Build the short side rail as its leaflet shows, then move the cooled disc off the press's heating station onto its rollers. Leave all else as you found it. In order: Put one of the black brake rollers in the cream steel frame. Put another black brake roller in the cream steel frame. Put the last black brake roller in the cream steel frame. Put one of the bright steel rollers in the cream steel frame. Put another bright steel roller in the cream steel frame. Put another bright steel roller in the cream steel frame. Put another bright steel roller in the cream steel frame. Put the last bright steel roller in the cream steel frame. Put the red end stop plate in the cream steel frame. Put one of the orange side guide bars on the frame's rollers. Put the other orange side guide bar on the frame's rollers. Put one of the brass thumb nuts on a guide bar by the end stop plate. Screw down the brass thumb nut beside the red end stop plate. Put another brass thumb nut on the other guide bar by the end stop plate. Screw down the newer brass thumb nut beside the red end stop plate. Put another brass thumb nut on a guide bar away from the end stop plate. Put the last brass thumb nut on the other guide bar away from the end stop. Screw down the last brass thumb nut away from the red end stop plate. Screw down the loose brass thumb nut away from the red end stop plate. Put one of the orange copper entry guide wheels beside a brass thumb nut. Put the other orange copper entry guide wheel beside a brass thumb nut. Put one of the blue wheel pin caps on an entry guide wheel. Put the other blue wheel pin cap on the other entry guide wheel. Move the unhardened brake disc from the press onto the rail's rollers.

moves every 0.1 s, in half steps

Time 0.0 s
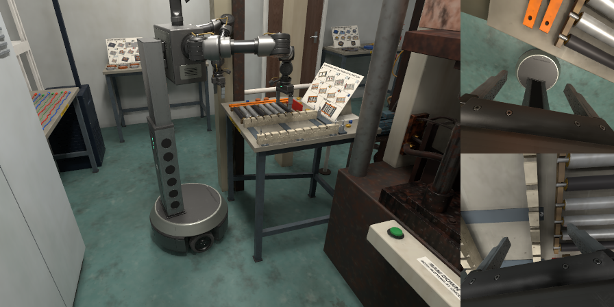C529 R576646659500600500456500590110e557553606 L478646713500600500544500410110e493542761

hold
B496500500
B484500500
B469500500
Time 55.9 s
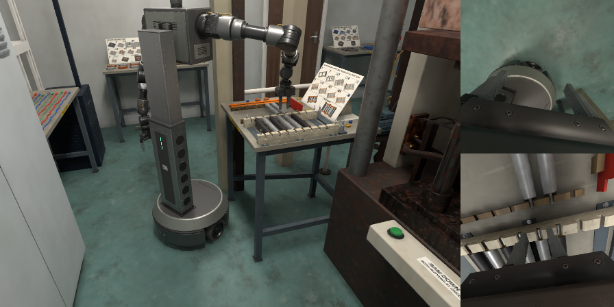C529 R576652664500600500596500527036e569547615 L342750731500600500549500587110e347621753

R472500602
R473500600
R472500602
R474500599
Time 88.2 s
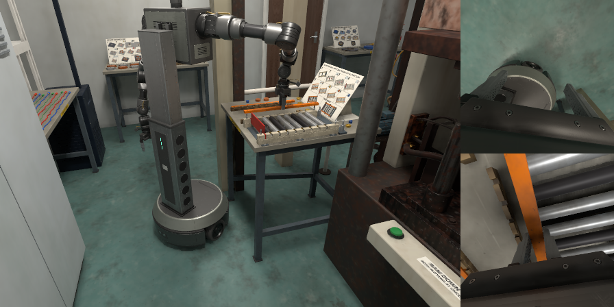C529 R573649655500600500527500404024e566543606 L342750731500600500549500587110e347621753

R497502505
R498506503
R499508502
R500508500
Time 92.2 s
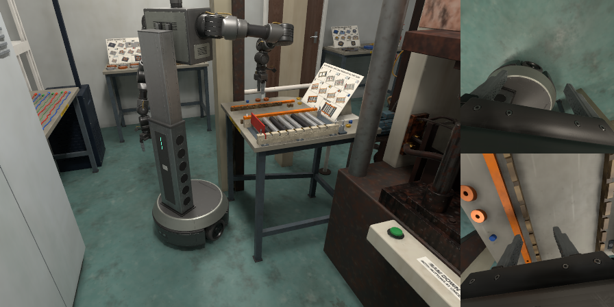C529 R546643720500600500527500404060e572549669 L342750731500600500549500587110e347621753

R458500597
R464498592
R477498559
R490498522
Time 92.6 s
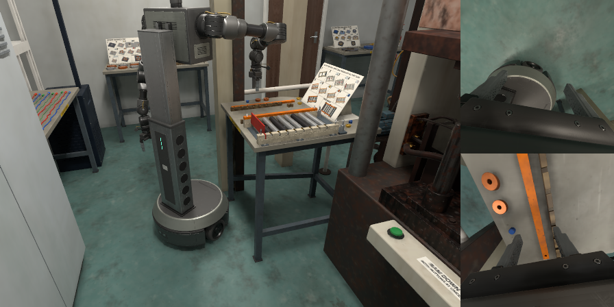C529 R539643735500600500527500404060e566549686 L342750732500600499549500587110e348621752

hold
R502500497
hold
R512514503500500500478
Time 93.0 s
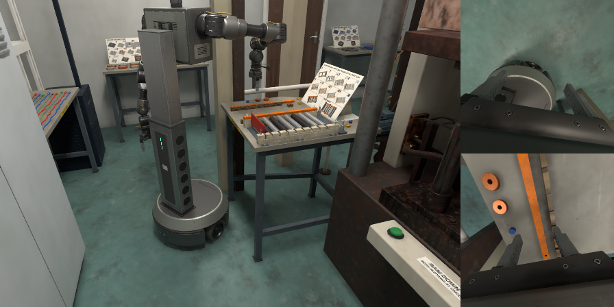C529 R540643735500600500527500404060e566549686 L342750731500600500549500587110e348621752

R530538509
R547556510
R551562510
R553562512501502498500
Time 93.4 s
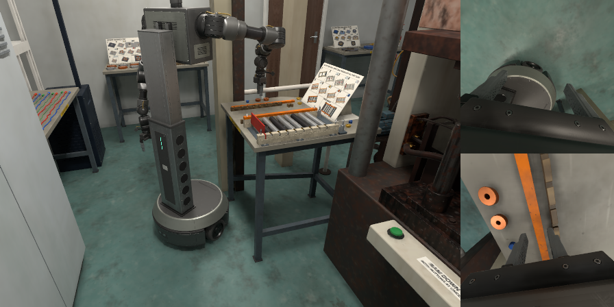C529 R549655737499600500526500404038e564555686 L342750731500600500549500587110e348621752

R550560512
R539564510
R519570503
R504564501
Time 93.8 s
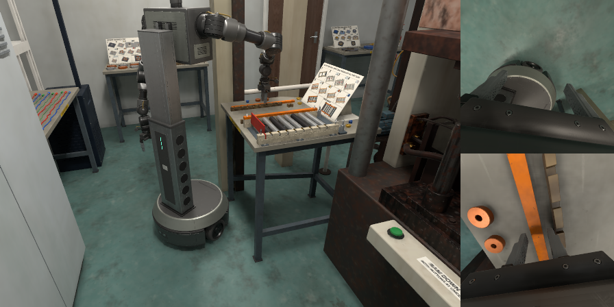C529 R555668739500600500526500403038e561563689 L342750731500600500549500587110e348621752

R500542500
R500520500
hold
hold
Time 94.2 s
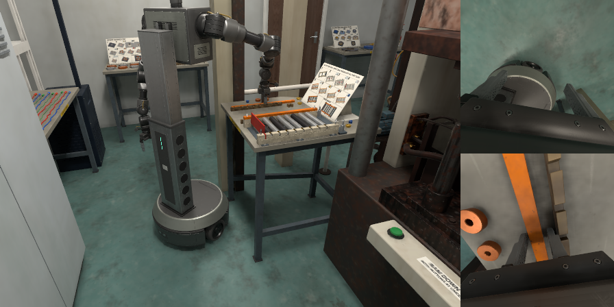C529 R555672739500600500526500403038e559567689 L342750731500600500549500587110e348621752

hold
R500500500500500500478
hold
hold
hold
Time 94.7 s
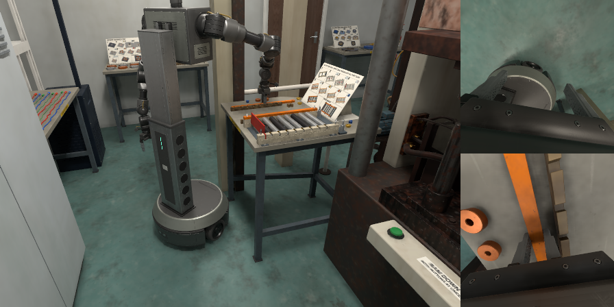C529 R555672739500600500526500403023e559567689 L342750731500600500549500587110e348621752

hold
hold
hold
R500500500500500500490
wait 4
R500462500
R500422500e525446488
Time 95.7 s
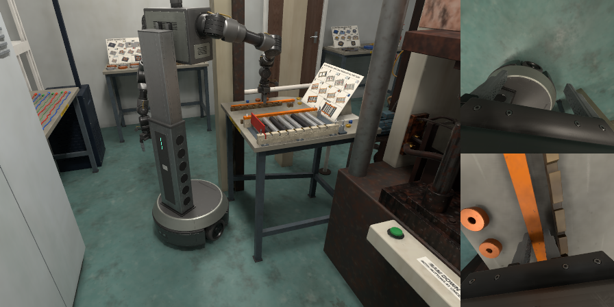C529 R555668739500600500526500403024e560565689 L342750731500600500549500587110e348621752

R501398503e529432486
R499396497e525436488
R502398487e527436475
R507408471e529438461
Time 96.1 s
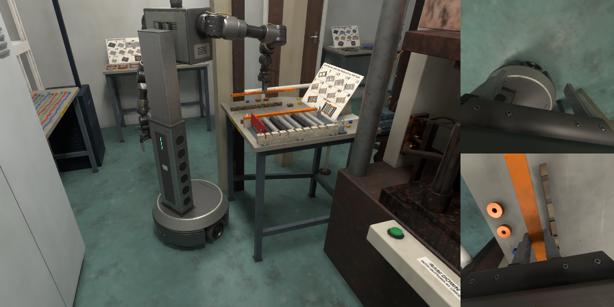C529 R556648737500600500526500403024e566552685 L342750731500600500549500587110e347621753

R515436438
R522464406
R526484387
R528492381
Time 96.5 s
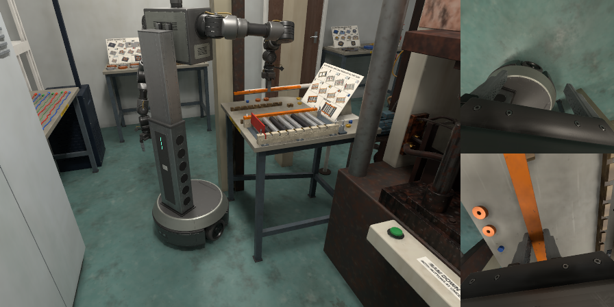C529 R560641718500600500526500403024e572546668 L342750731500600500549500587110e347621753

R526496383
R525498389
R525498389
R524498386
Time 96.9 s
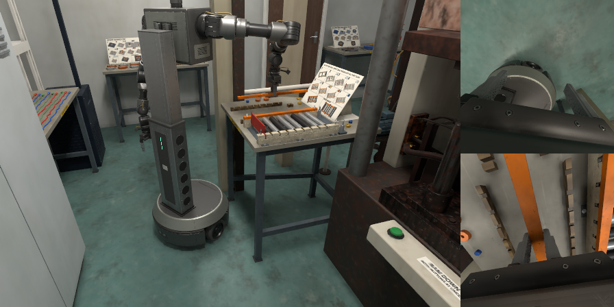C529 R566641695500600500526500403024e575545644 L342750731500600500549500587110e347621753

R525498384e489486388
R526498383e481484388
R527496385500500500500e475484391
R525496384
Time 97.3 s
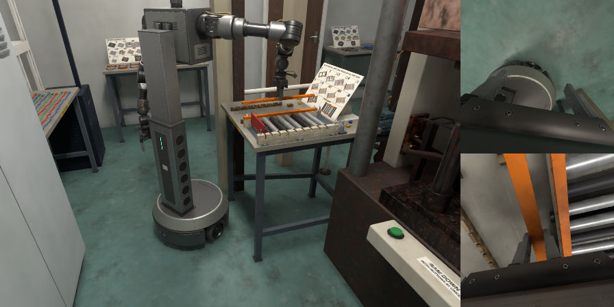C529 R572641670500600500527500404024e572542620 L342750731500600500549500587110e347621753

R525496389
R524498386
R525498384
R527498385
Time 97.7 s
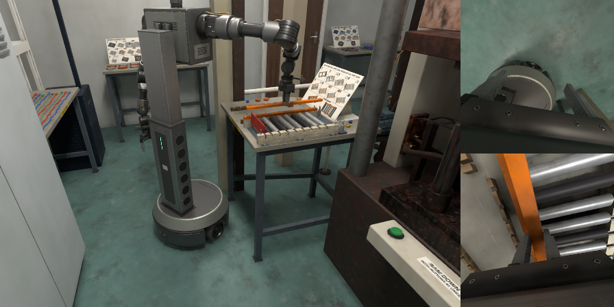C529 R578642647500600500527500404024e563540600 L342750731500600500549500587110e347621753

R527496385
R526496387
R527496385
R526498387
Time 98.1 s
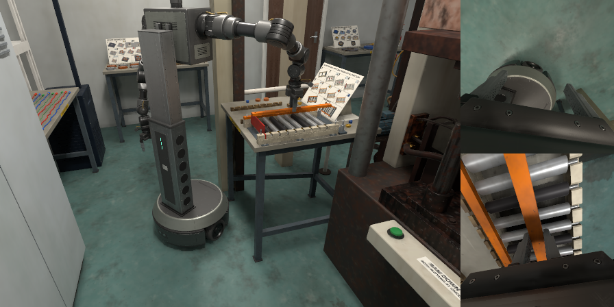C529 R584641623500600500527500404024e553538585 L342750731500600500549500587110e347621753

R526498387
R525502391e468496469
R519526411e486504485
R512546443
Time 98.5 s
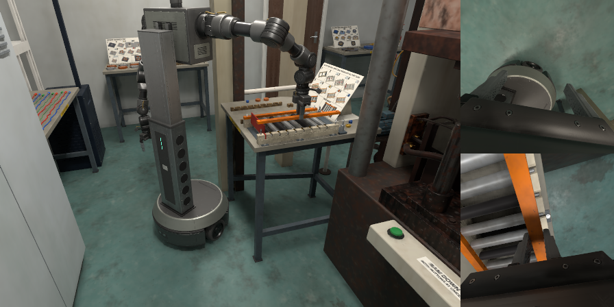C529 R589646603500600501526501404024e547537579 L342750731500600500549500587110e348621752

R506536473498500499500
R503512492
hold
hold
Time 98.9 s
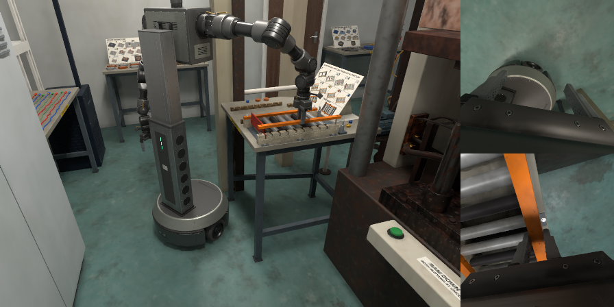C529 R589649601500600500526500404024e548537580 L342750731500600500549500587110e348621752

hold
hold
hold
R498498503500498500500
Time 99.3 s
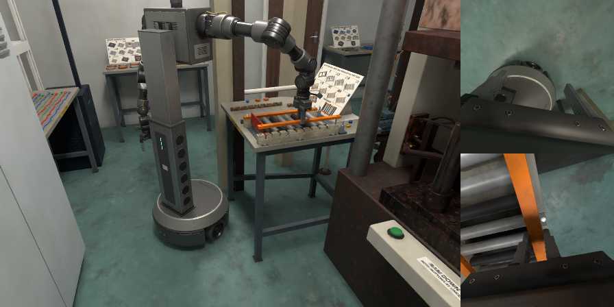C529 R589649600500600500526500404024e548537580 L342750731500600500549500587110e348621752

R497498505499498502500
R497502505
R498506503
R498508499
